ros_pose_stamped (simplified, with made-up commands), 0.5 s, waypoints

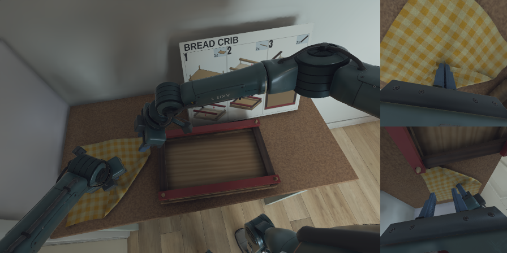R 510 120 117, 18 47 -87, -94 35 0, 38. L 494 256 15, 20 2 -98, 7 -100 0, 2. Base. Camera 224 103 639, 43 -22 -88, -50 -86 -3
right_pose: {position: {x: 0.5100, y: 0.1202, z: 0.1167}, orientation: {x: -0.551, y: 0.793, z: 0.148, w: 0.214}}
right_gripper: {position: 0.0384}
left_pose: {position: {x: 0.4942, y: 0.2559, z: 0.0152}, orientation: {x: -0.994, y: -0.036, z: -0.100, w: 0.004}}
left_gripper: {position: 0.0018}
base: {forward: 0.0000, left: 0.0000, turn_left: 0.000}

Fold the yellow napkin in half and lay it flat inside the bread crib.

right_pose: {position: {x: 0.5100, y: 0.1199, z: 0.1166}, orientation: {x: -0.551, y: 0.793, z: 0.148, w: 0.214}}
left_pose: {position: {x: 0.4948, y: 0.2560, z: 0.0252}, orientation: {x: -0.995, y: -0.036, z: -0.097, w: 0.004}}
left_gripper: {position: 0.0038}
base: {forward: 0.0001, left: 0.0000, turn_left: 0.000}
